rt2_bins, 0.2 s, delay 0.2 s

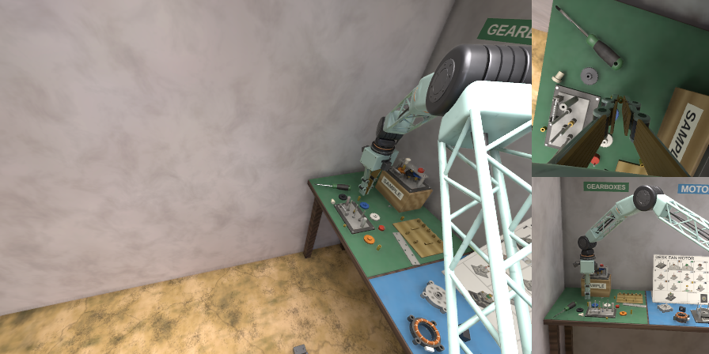R 969 237 885, 1 1 -100, 80 -60 0, 10. Camera 53 255 1598, 66 41 -63, 53 -85 0

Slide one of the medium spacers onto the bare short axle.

0 96 128 143 128 129 133 255
